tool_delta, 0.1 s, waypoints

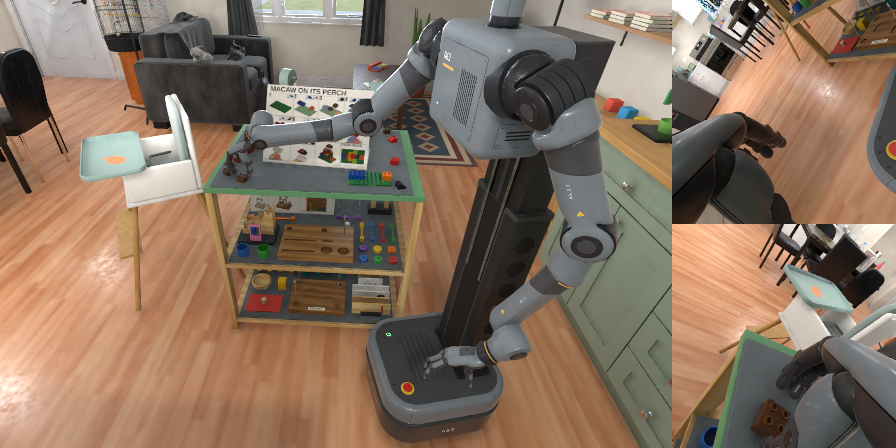R -334 674 1245, 1 100 0, -91 1 41, 51, tips 17 13 124, 27 80 125, 6 80 125, -13 40 66. L 340 985 628, -17 97 -18, 93 9 -36, 96, tips 17 13 122, 29 -106 123, 6 -107 125, -18 -107 121. Base. Camera 1520, 1 59 81, 100 -2 0

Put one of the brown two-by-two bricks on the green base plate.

R500501512500500499492t500504500i500495500m500495500r500501499 L499500500501500500500i500500500m500500500 B500500500
